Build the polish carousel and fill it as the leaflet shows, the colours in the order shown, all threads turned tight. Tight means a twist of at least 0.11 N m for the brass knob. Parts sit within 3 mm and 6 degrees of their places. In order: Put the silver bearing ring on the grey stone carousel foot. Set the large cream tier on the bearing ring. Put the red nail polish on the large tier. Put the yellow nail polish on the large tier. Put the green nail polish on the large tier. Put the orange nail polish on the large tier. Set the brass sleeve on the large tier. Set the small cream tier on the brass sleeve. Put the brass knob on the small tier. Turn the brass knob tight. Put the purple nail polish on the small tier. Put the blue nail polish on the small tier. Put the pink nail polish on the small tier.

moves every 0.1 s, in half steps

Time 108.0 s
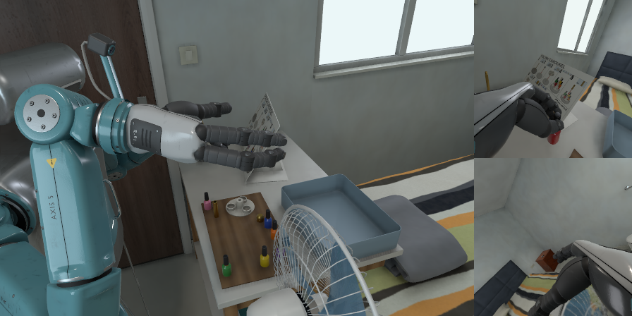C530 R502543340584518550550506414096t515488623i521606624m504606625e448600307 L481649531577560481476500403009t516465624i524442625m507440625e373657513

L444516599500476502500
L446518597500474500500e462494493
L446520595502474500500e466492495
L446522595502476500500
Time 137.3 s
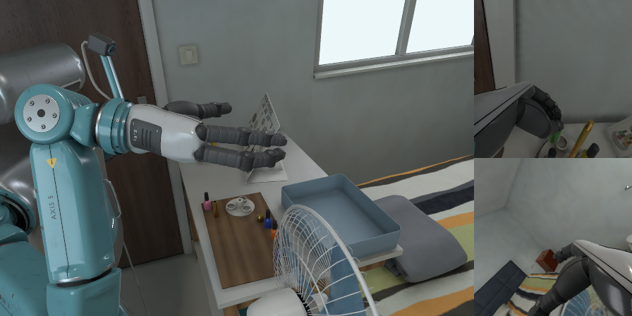C530 R502543340584518550550506414096t515488623i521606624m504606625e448600307 L442668616570562534545499410010t515465624i523441625m506441625e368645525

L536530513
L522518508
L510508504
L504504502i499506498
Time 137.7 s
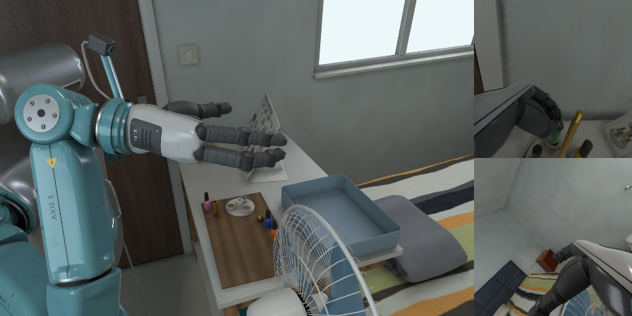C530 R502543340585518550550506414096t515488623i521606624m504606625e448600307 L447673618570562535545499410010t515465624i523441625m506441625e374646526

L502502500
hold
hold
hold
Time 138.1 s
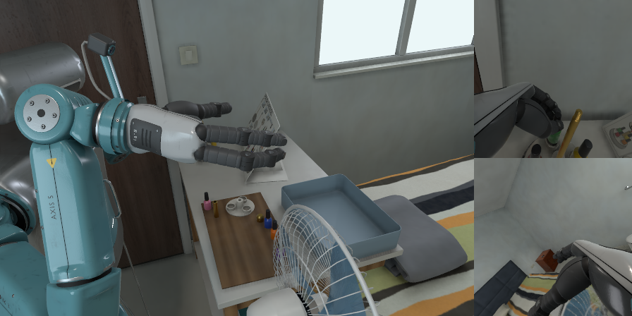C530 R502543340585518550550506414096t515488623i521606624m504606625e448600307 L448673618570562535545500410010t515465624i523441625m506441625e374646526

L500500500502500504500e498496504
L502504500504500506500e500496504
L504506500504500508500
L504508500502500508500
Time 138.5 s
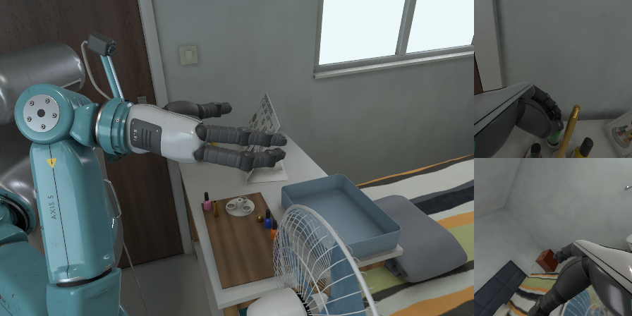C530 R502543340585518550550506414096t515488623i521606624m504606625e448600307 L448674618567565536545503411010t515465624i523441625m506441625e375645527

L502508500502500506500
L500510500
L500510498
L500510500
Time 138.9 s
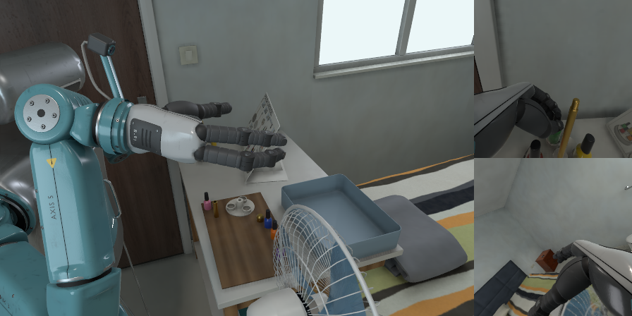C530 R502543340585518550550506414096t515488623i521606624m504606625e448600307 L448676618566566536544505411010t515465624i523441625m506441625e376646527

L500512500
L500512500
L498508500
hold
